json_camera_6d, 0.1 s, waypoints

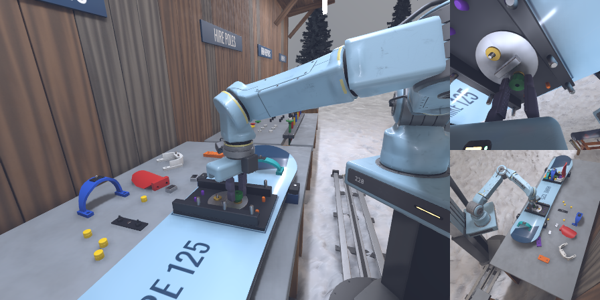R 36 95 520, 6 95 30, 76 -24 60, 23. Base. Camera 325, -7 -95 -30
{"arm": {"position": [0.036, 0.095, 0.520], "rotation": [-0.643, -0.193, 0.741, 0.763, -0.240, 0.600], "gripper": 0.023}, "base": [0.000, 0.000, 0.000]}

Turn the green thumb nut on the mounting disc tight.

{"arm": {"position": [0.037, 0.094, 0.522], "rotation": [-0.542, -0.222, 0.810, 0.838, -0.215, 0.502], "gripper": 0.000}, "base": [0.000, 0.000, -0.001]}
